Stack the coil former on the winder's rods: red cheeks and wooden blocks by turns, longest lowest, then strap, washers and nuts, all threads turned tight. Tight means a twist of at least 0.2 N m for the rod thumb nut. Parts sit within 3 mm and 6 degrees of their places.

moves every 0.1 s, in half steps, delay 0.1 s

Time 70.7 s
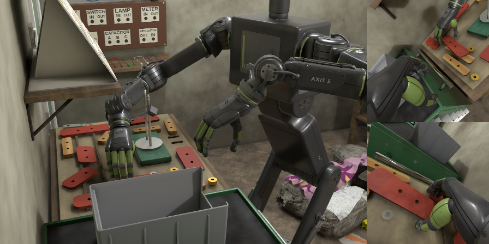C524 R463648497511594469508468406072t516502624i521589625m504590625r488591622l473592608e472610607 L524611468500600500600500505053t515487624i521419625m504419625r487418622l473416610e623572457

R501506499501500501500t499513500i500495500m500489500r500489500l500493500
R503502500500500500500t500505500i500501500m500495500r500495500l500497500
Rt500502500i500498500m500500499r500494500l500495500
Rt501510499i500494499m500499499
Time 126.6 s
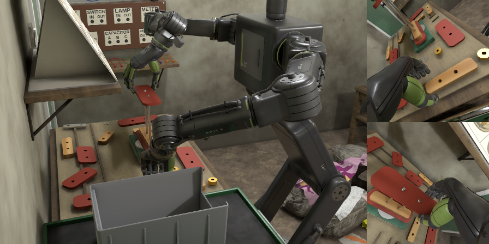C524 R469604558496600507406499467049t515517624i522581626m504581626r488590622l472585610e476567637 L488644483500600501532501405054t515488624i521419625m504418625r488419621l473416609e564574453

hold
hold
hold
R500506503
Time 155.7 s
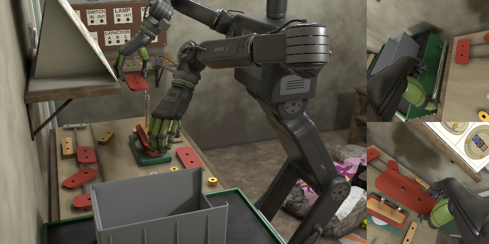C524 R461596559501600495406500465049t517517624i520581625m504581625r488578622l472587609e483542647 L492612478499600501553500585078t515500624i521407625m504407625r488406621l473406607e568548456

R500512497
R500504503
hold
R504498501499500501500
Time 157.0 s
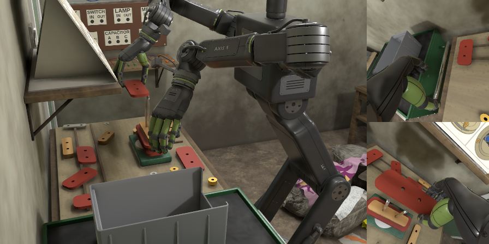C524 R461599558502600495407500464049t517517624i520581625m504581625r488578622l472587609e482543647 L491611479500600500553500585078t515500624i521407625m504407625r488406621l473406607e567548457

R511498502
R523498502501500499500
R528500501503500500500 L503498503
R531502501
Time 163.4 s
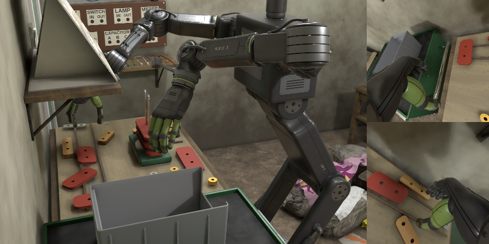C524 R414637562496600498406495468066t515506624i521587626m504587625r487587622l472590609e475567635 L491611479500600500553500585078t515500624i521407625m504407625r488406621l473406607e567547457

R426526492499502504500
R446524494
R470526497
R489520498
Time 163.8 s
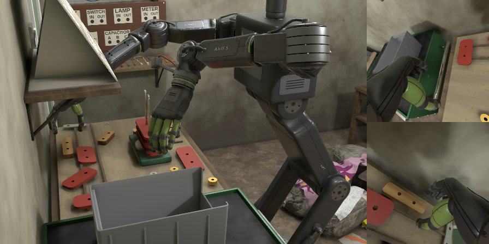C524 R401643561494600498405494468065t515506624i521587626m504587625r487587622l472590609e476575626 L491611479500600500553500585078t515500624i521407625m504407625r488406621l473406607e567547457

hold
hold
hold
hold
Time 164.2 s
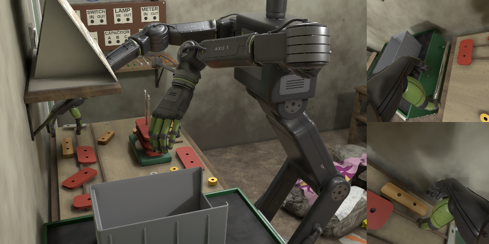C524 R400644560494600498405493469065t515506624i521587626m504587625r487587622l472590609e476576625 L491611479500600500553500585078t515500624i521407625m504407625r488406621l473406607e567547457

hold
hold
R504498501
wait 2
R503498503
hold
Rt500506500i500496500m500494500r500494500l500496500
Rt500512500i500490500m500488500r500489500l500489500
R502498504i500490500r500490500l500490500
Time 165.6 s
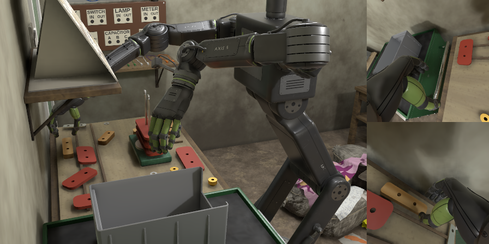C524 R400644561494600498405493469030t516528623i521572625m504574624r487577622l472578609e476576625 L491611479500600500553500585078t515500624i521407625m504407625r488406621l473406607e567547457

Rt499490502i500503501m500501501
R501500501
R501512501
R503524503
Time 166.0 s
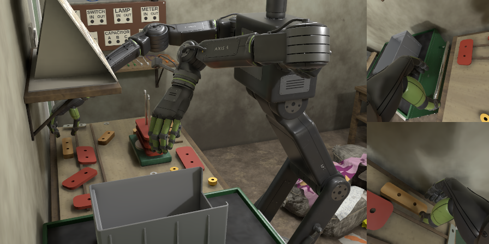C524 R400645560494600498405493469040t515520624i521574626m504575625r487576622l472578609e476577624 L491611479500600500553500585078t515500624i521407625m504407625r488406621l473406607e567547457

R502528504
R502524504
R503514503
hold
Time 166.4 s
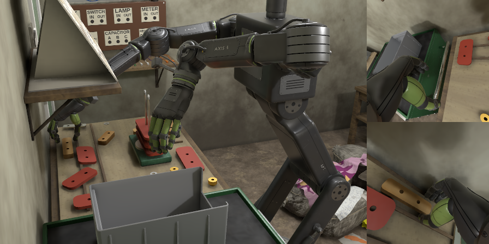C524 R400650561494600498405493469042t515518624i521575626m504575625r487576622l472578609e476580623 L491611479500600500553500585078t515500624i521407625m504407625r488406621l473406607e567547457

hold
hold
R506506503t500505500i500494500m500495500r500494500l500496500
R507506504
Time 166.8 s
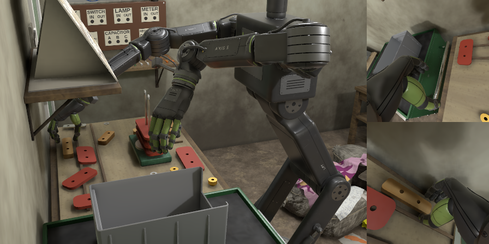C524 R400650561494600498405494469039t514519624i521574626m504574625r487575622l472577609e476580623 L491611479500600500553500585078t515500624i521407625m504407625r488406621l473406607e567547457

R506506505t501505500i500494500m500495500r500494500l500496500
Rt501505500i500496500m500495500r500495500l500495500
Rl500495500
Rt501501500m500501500r500496500l500494500
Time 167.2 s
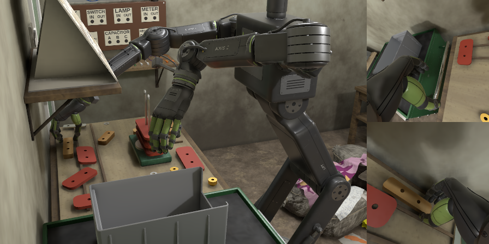C524 R401650561494600498405494469031t514522624i521568626m504568625r487568622l472572609e476580624 L492611479500600500553500585078t515500624i521407625m504407625r488406621l473406607e567547457

Rt502518495i500490497m500497498r500495500l500494500
Rt504535487i500481494m500492497
R503506503t505541483i500479492m500490496l501509500
Ri499478492
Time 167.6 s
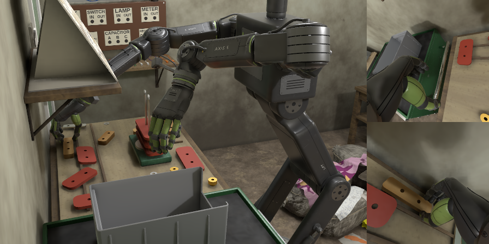C524 R401650561494600498405493470026t515526624i521567625m504567624r487563622l472567610e476580624 L491611479500600500553500585078t515500624i521407625m504407625r488406621l473406607e567547457

hold
Rt504537484m501491497
hold
hold
Rt505537484
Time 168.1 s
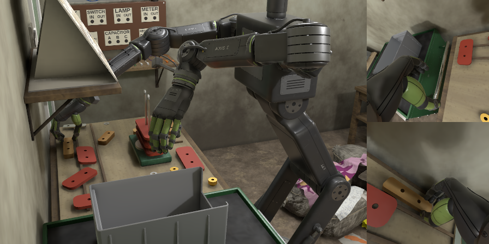C524 R401650561493600498405493469025t514526624i520567625m504567624r487563622l473576609e476580624 L491611479500600500553500585078t515500624i521407625m504407625r488406621l473406607e567547457

hold
L500498503
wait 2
R503488503e499490499
R506470503e496474502
R516456503500504500500e497468516
R530442506499508501500e497458527 Le499498501
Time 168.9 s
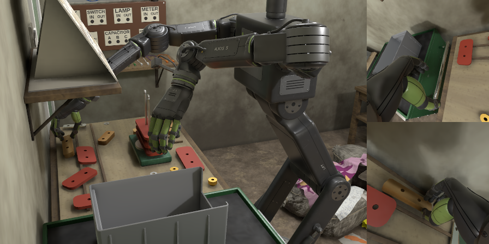C524 R402645561494600498405493470020t514533622i520567626m504570626r487563622l473576609e476575626 L491611479500600500553500585078t515500624i521407625m504407625r488406621l473406607e567548457

R555442504497510500500
R577446505497508500500t505530486i500477491
R588448504499504499500m500487495
R592444502e506452538
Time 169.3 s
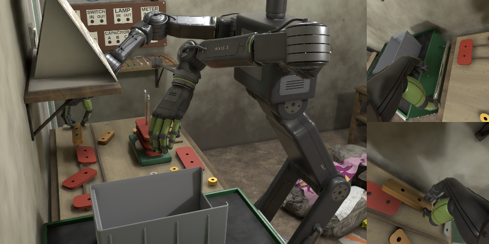C524 R414635561493600497403492476020t514533622i520567626m505570626r487563622l473576609e475567633 L491611479500600500553500585078t515500624i521407625m504407625r488406621l473406607e567547457

R589438500499498499500t506529486e509448529
R586432497
R585428496499496499500
R583424494499494499500
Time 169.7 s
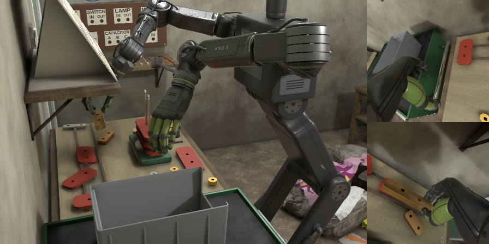C524 R435620560493600495404492474020t514533622i521567626m505570626r487563622l473576609e478554642 L491611479500600500553500585078t515500624i521407625m504407625r488406621l473406607e567547457

R580422494500494497500
R580422494500494497500e516452509
R578424495499494499500e517452508
R573430493499494499500e517456505
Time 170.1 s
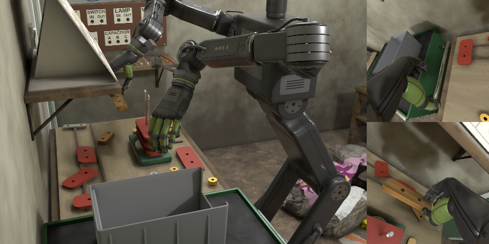C524 R452604558493600494405492470020t514533622i521567626m505570626r487563622l473576609e481544645 L491611479500600500553500585078t515500624i521407625m504407625r488406621l473406607e567547457

R562446494499494499500
R549464496499494499500
R534486498
R518502500
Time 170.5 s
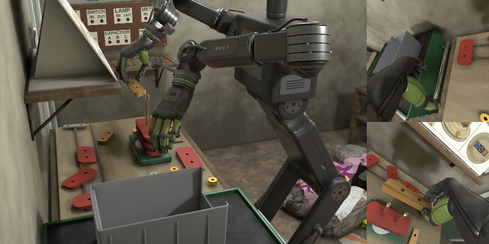C524 R463596557494600492406492467020t514533622i521567626m505570626r487563622l473576609e484539645 L491611479500600500553500585078t515500624i521407625m504407625r488406621l473406607e567547457

R510506501
hold
hold
hold
R507498504497500506500
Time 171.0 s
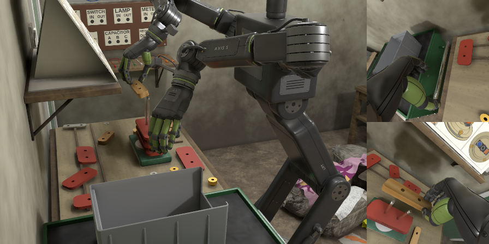C524 R464597557494600493406492467020t514533622i521567626m505570626r487563622l473576609e483539645 L491611479500600500553500585078t515500624i521407625m504407625r488406621l473406607e567547457

R513498506495500512500
R520498507492502517500
R525500509491504522500
R526500507491504522500
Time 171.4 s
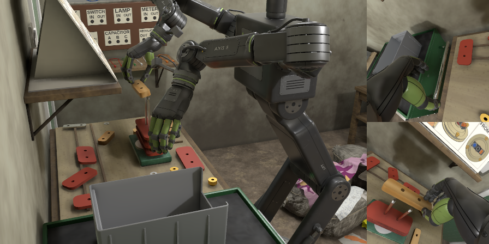C524 R466597557487599489407484468020t514533622i521567626m505570626r487563622l473576609e484539645 L491611479500600500553500585078t515500624i521407625m504407625r488406621l473406607e567547457

R524502506494502519500e501492487
R519502506495502514500
R513504506496502510500
R507504504497502506500
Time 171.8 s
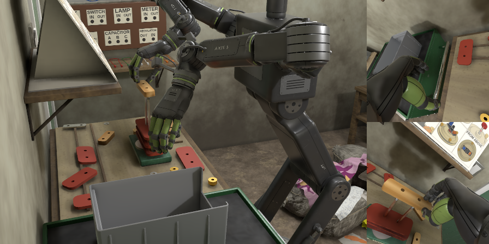C524 R470597558473595485409469471020t514533622i521567626m505570626r487563622l473576609e484538643 L491611479500600500553500585078t515500624i521407625m504407625r488406621l473406607e567547457

R504502504
R503504503
R503508503
R503510503499500501500
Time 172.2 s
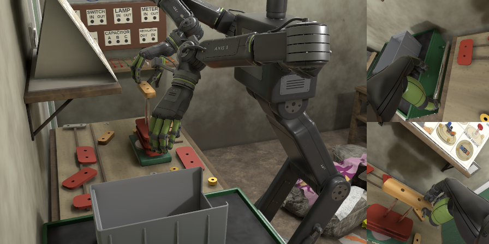C524 R471598558470594484410467473020t514533622i521567626m505570626r487563622l473576609e483538642 L491611479500600500553500585078t515500624i521407625m504407625r488406621l473406607e567547457

R502512504
R500516503
R501518501
R501512501
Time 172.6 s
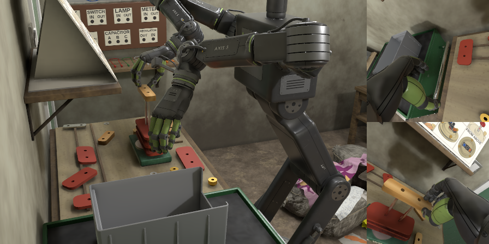C524 R471602558469594484410466473020t514533622i521567626m505570626r487563622l473576609e482540641 L491611479500600500553500585078t515500624i521407625m504407625r488406621l473406607e567547457

hold
hold
hold
R503508503
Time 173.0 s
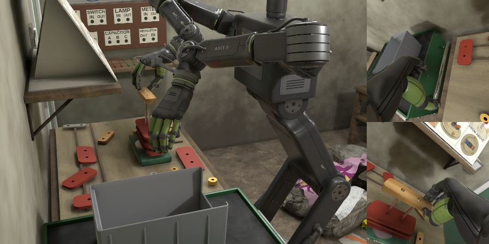C524 R471603558469594484410466473020t514534622i521567626m505570626r487563622l473576609e482542640 L491611479500600500553500585078t515500624i521407625m504407625r488406621l473406607e567547457

R501520501
R501538501e492518488
R501550501e489524485
R501562501e485540481
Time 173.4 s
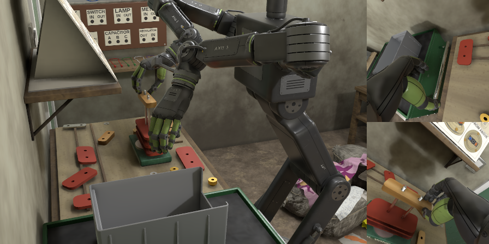C524 R471610558469594484410466473020t514534622i521567626m505570626r487563622l473576609e480545638 L491611479500600500553500585078t515500624i521407625m504407625r488406621l473406607e567547457

R501570501e483546480
R501564501e486542482
R501550501e491536486
R501534501e493526493
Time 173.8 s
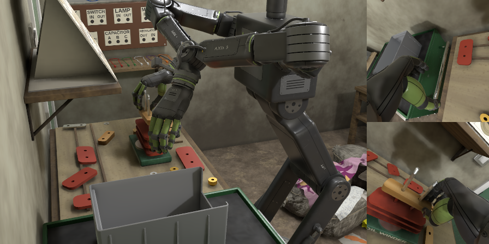C524 R471622558470594484410466473020t513534621i521567626m504570626r487563622l473576609e478552635 L491611479500600500553500585078t515500624i521407625m504407625r488406621l473406607e567547457

R501520501e496516496
R501510501e498508496
R501506501
hold
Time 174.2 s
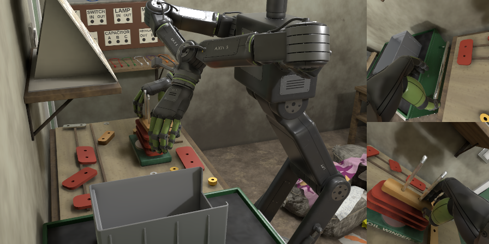C524 R471628558469594484410466473020t513534621i521567626m504570626r487563622l473576609e477556633 L491611479500600500553500585078t515500624i521407625m504407625r488406621l473406607e567547457

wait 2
Rt503515495i500488497m500493498
Rt500499500i500501500m500499500
Rt500498500i500502500m500502500r500502500l500502500
Rt500496500i500504500m500504500r500505500l500505500
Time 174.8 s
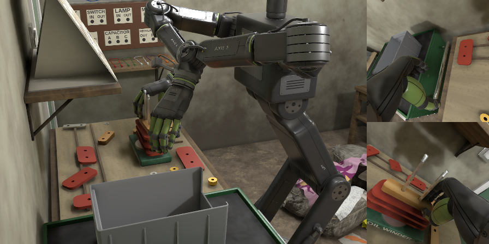C524 R471628558469594484410466473021t513533622i521567626m504571626r487563622l473576609e477557633 L491611479500600500553500585078t515500624i521407625m504407625r488406621l473406607e567547457

Rt501488501i500511500m500511499r500515500l500511500
Rt502472501i500520499m500520499r500520500l500517497
Rt501476502m500514499l500512498
Rt501486501r500513499l500503499
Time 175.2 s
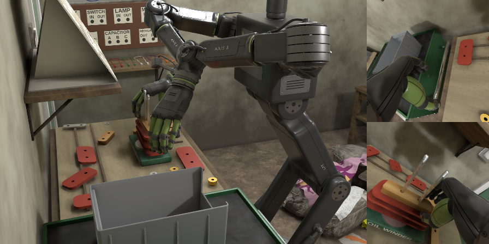C524 R471628558469594484410466473056t514514623i521583626m504586626r487580622l472591608e477557633 L491611479500600500553500585078t515500624i521407625m504407625r488406621l473406607e567547457

Ri500503500l500497501
Rm500499500r500504500l500497501
Rl500498501
hold
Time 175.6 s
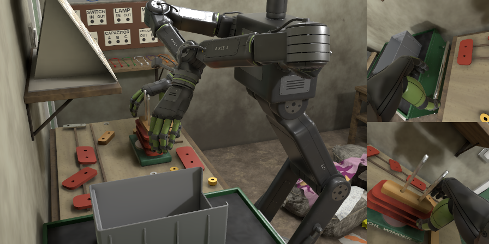C524 R471628558469594484410466473068t515506624i521589625m504588625r487589622l472590609e477557633 L491611479500600500553500585078t515500624i521407625m504407625r488406621l473406607e567547457

R502490507l501500500
R502474515l500501500
R508464524503500497500
R520466526505502494500
R535476524507502493500e506474505
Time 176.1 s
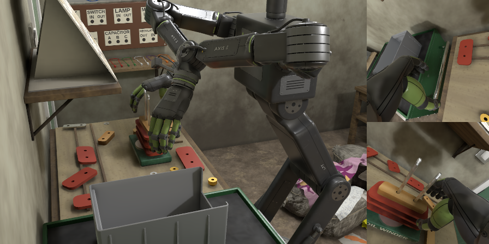C524 R471624561470594485410467473068t515506624i521589625m504588625r487589622l472591609e478554637 L491611479500600500553500585078t515500624i521407625m504407625r488406621l473406607e567547457

R552488517508504488500e505482486
R565504502509504487500e499492462
R573518482511502485500e499506432
R573528461511500485500e500516414
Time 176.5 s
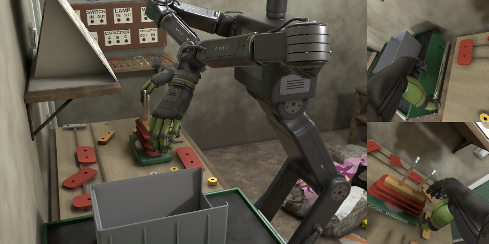C524 R482622564477597491407476473068t515506624i521589625m504588625r487589622l472590609e478550634 L491611479500600500553500585078t515500624i521407625m504407625r488406621l473406607e567547457

R568538446511498485500e504530404
R558544436511498485500e509536406
R546550431511498485500e514540413
R535552434509496487500e515540430
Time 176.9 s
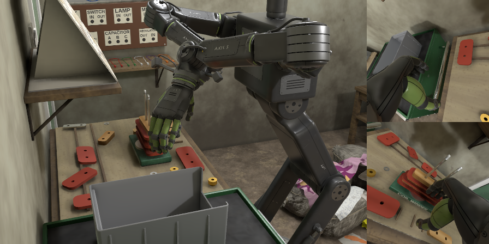C524 R497631551490599500405490471068t515506624i521589625m504588625r487589622l472590609e480558609 L491611479500600500553500585078t515500624i521407625m504407625r488406621l473406607e567547457

R523548445508496488500e513546447
R514544461505498491500e504558471
R507534480503498494500e501558487
R504524496e497548500
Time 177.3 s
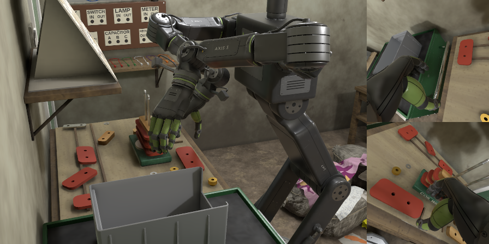C524 R502641541497600506405499469068t515506624i521589625m504588625r487589622l472590609e482566602 L491611479499600500553500585078t515500624i521407625m504407625r488406621l473406607e567547457

hold
R500502503
hold
hold
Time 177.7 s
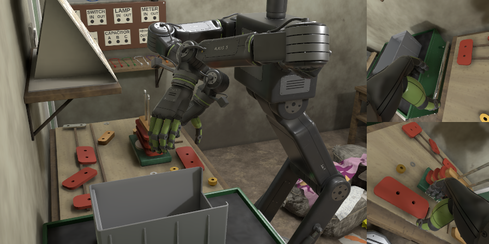C524 R502644540498600506405500468068t515506624i521589625m504588625r487589622l472590609e482572602 L491611479500600500553500585078t515500624i521407625m504407625r488406621l473406607e567547457

hold
R503510503494502497500
R506524503490502496500
R506530503
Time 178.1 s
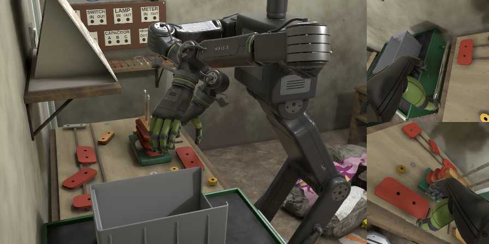C524 R502645540499600505405500469068t515506624i521589625m504588625r487589622l472590609e482573602 L491611479500600500553500585078t515500624i521407625m504407625r488406621l473406607e567547457

R503526503497500500500
R501514501
hold
hold
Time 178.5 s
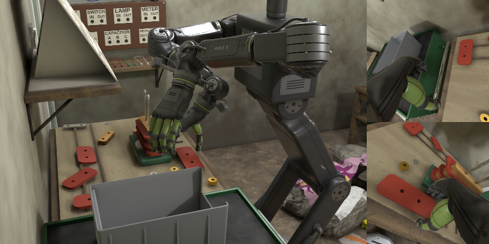C524 R503650539499600501405499469068t515506624i521589625m504588625r487589622l472590609e482577602 L491611479500600500553500585078t515500624i521407625m504407625r488406621l473406607e567547457

hold
Rt500507500i500494500m500494500r500494500l500495500
Rt500513500i500488500m500488500r500488500l500488500
Ri500488500m500488500r500488500l500489500
Rt500506500i500498500m500499500r500495500l500496500
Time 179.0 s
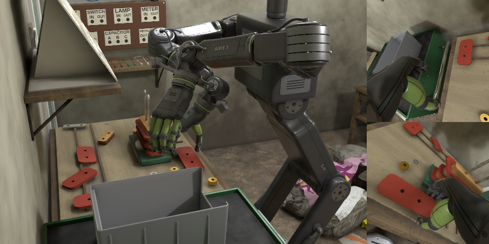C524 R503651539499600501405499469056t515512624i521583625m504583625r487583622l473584609e482577602 L491611479500600500553500585078t515500624i521407625m504407625r488406621l473406607e567547457

Rt502524496i500491499m500497499
Rt504542488i499481497m500492498
Rt505548482i499474494m500487496
Rt505545483i499473494m500485496
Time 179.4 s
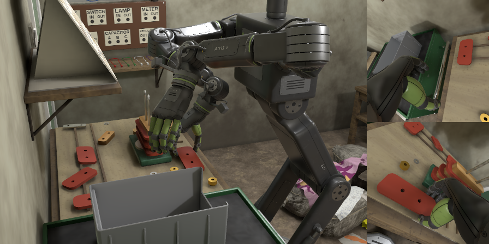C524 R503651539499600501405500469050t515517624i521582626m504583625r487578622l472580609e482577602 L491611479500600500553500585078t515500624i521407625m504407625r488406621l473406607e567547457

Rt505546482i499469493m501481496r500497500l500497500
hold
Rt504545482
Rt504544483i500470493l501506500
Rm500482496l501506500
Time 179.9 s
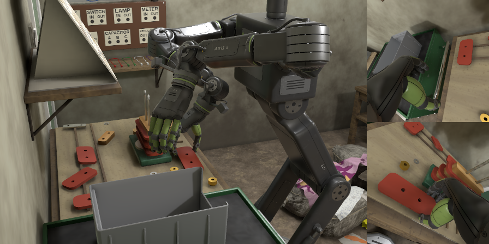C524 R503651539499600501405500469049t515518624i520582625m504582625r487576622l472577609e482577602 L491611479500600500553500585078t515500624i521407625m504407625r488406621l473406607e567547457

Rl501506500
Rl499505500
hold
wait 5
R500482503
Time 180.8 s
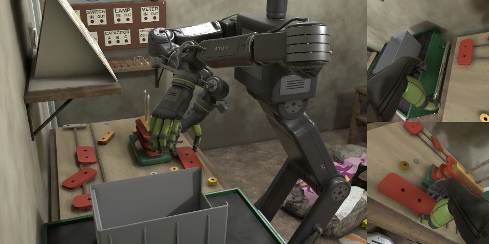C524 R503651539499600501405500469049t515518624i521582625m504582625r487576622l472587609e482577602 L491611479500600500553500585078t515500624i521407625m504407625r488406621l473406607e567547457

R499464504
R495442509
R491424516499500499500e491448525
R482410526496500499500 Le499504499
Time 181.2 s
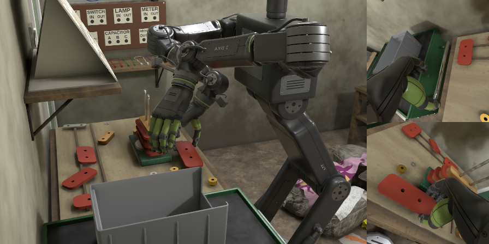C524 R502642540500600501405500469049t515518624i521582625m504582625r487576622l472587610e480570606 L491611479500600500553500585078t515500624i521407625m504407625r488406621l473406607e567547457

R472404534
R468406538
R464402540497498500500
R462406542496498499500e498448579
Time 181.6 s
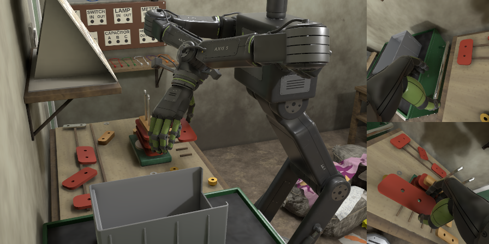C524 R496622547500600499405500469049t515518624i521582625m504582625r487576622l472587610e478558620 L491611479500600500553500585078t515500624i521407625m504407625r488406621l473406607e567547457

R460408542e503450581
R461416540497500497500e507462576
R461426537496498499500e509472570
R465446530
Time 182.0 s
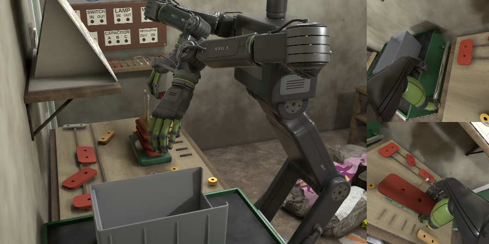C524 R488605554501600497405500468049t515518624i521582625m504582625r487576622l472587610e478550633 L491611479500600500553500585078t515500624i521407625m504407625r488406621l473406607e567548457

R471464523
R482490516499500499500
R491508510
R497512506
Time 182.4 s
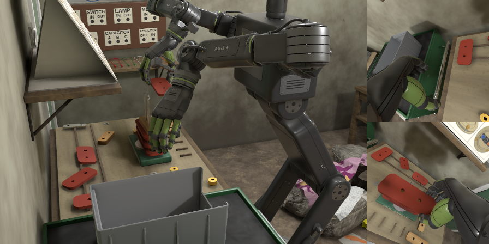C524 R481598560502600495406500467049t515518624i521582625m504582625r487576622l472587610e479549643 L491611479500600500553500585078t515500624i521407625m504407625r488406621l473406607e567548457

hold
hold
hold
R489498501497500500500
